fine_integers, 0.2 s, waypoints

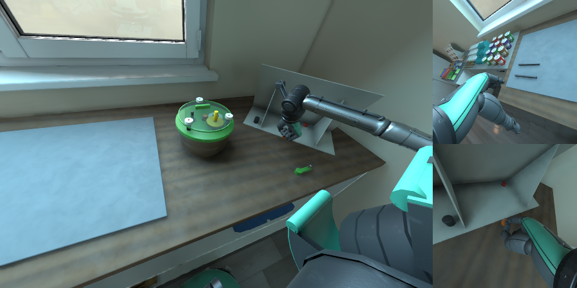R 395 -565 50, 28 12 -95, -31 -93 -21, 0, tips 33 78 95, 28 111 121, 5 40 64, -10 38 59, -22 38 54. L 389 428 212, 0 0 -100, -86 -51 0, 96, tips 15 12 123, 21 -106 124, 4 -106 125, -13 -107 122, -28 -104 102. Base. Head -35 35. Camera 161 -50 449, 54 -47 -70, -56 -82 12
39455,-56463,5026,-29029,5043,-3846,0,3312,7827,9462,2848,11051,12133,539,4045,6378,-1002,3808,5871,-2237,3786,5420,38868,42844,21224,27222,-15605,25,9600,1508,1201,12308,2107,-10567,12423,401,-10620,12530,-1251,-10690,12154,-2811,-10439,10220,0,0,0,-6046,6096

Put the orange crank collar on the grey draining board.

38686,-55743,5426,-27951,4241,-3166,0,3311,7822,9458,2924,10972,12130,537,4047,6369,-1002,3715,5945,-2220,3794,5416,38866,42824,21223,27198,-15635,-8,9600,1508,1201,12308,2107,-10567,12423,401,-10620,12530,-1251,-10690,12154,-2811,-10439,10220,-4,-33,0,-6050,6092
